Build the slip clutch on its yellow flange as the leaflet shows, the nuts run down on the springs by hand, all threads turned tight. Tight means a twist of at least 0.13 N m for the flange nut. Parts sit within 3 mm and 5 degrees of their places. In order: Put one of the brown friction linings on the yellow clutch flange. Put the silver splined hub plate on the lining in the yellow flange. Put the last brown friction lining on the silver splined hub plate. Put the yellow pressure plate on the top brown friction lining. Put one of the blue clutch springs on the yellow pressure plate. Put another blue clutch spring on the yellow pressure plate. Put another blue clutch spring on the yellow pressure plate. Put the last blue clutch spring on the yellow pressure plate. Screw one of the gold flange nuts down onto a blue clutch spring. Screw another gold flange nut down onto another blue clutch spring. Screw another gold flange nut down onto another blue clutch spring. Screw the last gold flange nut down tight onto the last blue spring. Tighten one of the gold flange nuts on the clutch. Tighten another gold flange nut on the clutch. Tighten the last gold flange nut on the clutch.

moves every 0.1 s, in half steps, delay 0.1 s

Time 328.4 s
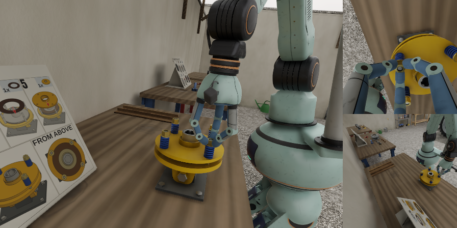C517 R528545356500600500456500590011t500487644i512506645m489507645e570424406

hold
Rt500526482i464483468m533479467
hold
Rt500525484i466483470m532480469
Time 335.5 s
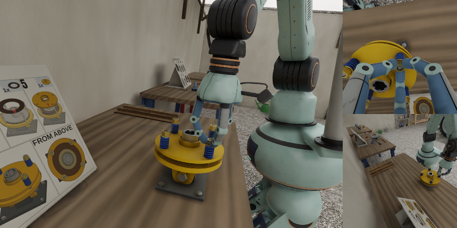C517 R527545356500600500422499437010t500487646i512506646m489507646e570424406

hold
hold
R500498500
hold
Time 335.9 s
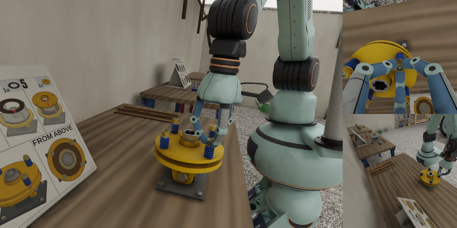C517 R527545356500600500422500438010t500487646i512506646m489507646e570424406

hold
R500496500
hold
hold
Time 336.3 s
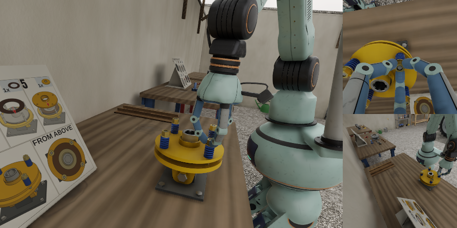C517 R527545356500600500422500438010t500487646i512506646m489507646e570424406

R500496500500522500500
R500496500500542500500
R500496500500530500500t501532478i462482466m533473465
hold
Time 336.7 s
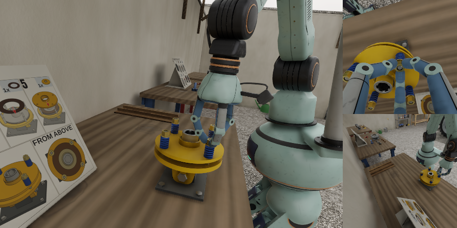C517 R527545356500600500412500453010t500487646i512506646m489507646e570424406

hold
hold
R500496500500502500500
R500496500500512500500
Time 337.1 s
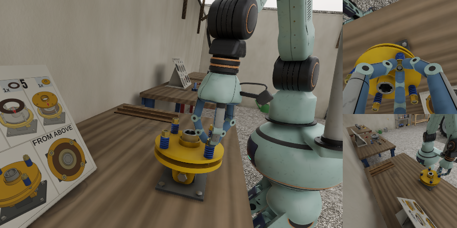C517 R527545356500600500411500454010t500486646i512506646m489507646e570424406

R500496500500528500500
R500496500500530500500
hold
R500496500500506500500
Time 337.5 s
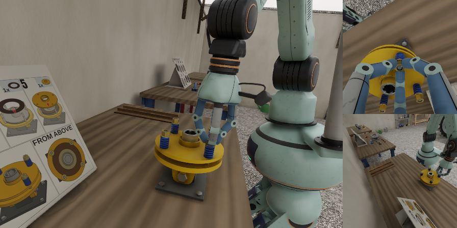C517 R527545356500600500405500469010t500486646i512505646m489507646e570424406

hold
hold
R500496500500516500500
R500496500500528500500
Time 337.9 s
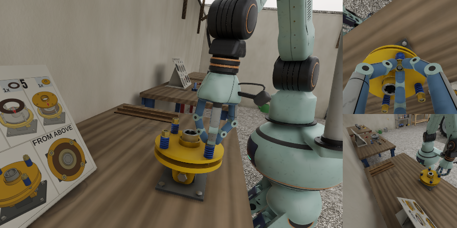C517 R527545356500600500404500471010t500486646i512506646m489507646e570424406

R500496500500522500500t501532477i462484466m532472465
hold
hold
hold
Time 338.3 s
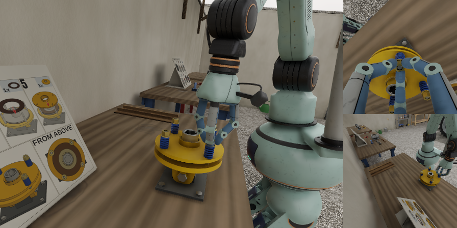C517 R527545356500600500401500483010t500486646i512505646m489507646e570424406

hold
hold
hold
R500494500
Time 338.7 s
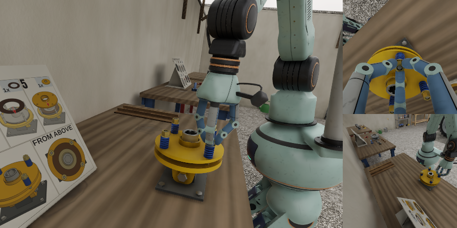C517 R527545356500600500401500483010t500486646i512506645m489507646e570424406

hold
hold
R500494500500502500500
R500494500500504500500
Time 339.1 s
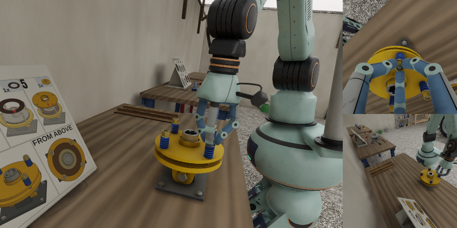C517 R527545356500600500401500483010t500486646i511506645m489506646e570424406

hold
R500494500500504500500
hold
R500494500500504500500
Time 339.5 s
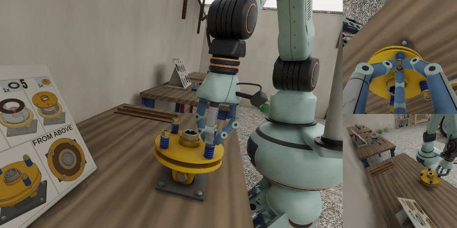C517 R527545356500600500401500485010t500486646i511506645m489506646e570424406

hold
R500494500500504500500
hold
R500494500498504500500
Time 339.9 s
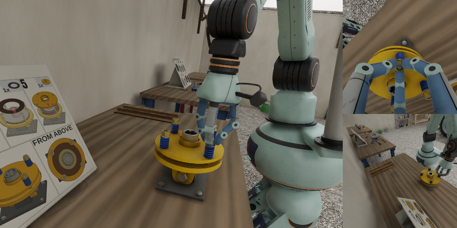C517 R527545356500600501401500487010t500486646i511506645m489506646e570424406

R500494500498504500500t501533476i463483467m532472464
R500496500500504500500
R500496500500504500500
R500494500500504500500
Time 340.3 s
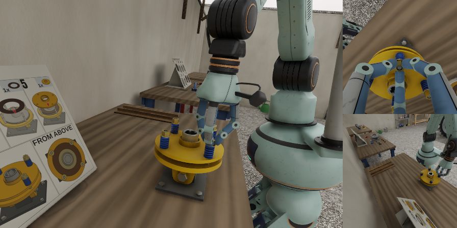C517 R527545356500600500401500489010t500486646i511506645m489506646e570424406

R500494500500504500500
R500496500500504500500
R500494500500504500500
R500494500500504500500
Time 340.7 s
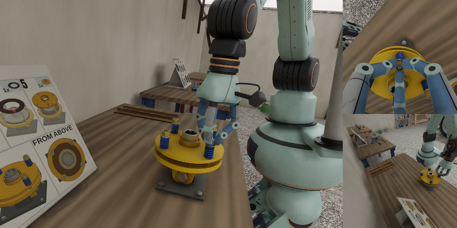C517 R527545356500600500400500491010t500486646i511506645m489506646e570424406

R500496500500504500500
R500494500500504500500
R500494500500504500500
R500496500500504500500
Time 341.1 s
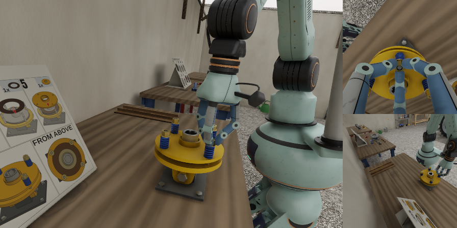C517 R527545356500600500400500493010t500486646i511506645m489506646e570424406

R500494500500504500500
R500494500500504500500
hold
hold
